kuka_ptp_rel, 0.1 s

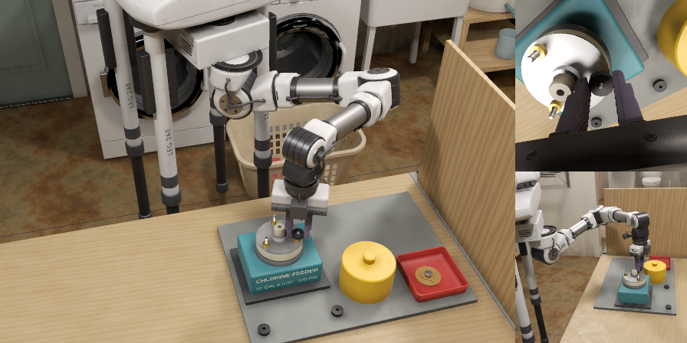R joints -44 102 75 112 73 99 149, 661 -105 149, -1 0 -100, 65 76 -1, 25. Torso joints 594. Base. Camera 1411 -679 1110, -64 41 -65, 54 84 0

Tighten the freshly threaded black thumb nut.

PTP_REL {A1 0.23, A2 -0.12, A3 -0.03, A4 -0.20, A5 -0.03, A6 0.37, A7 2.22}
GRIP(39.7)
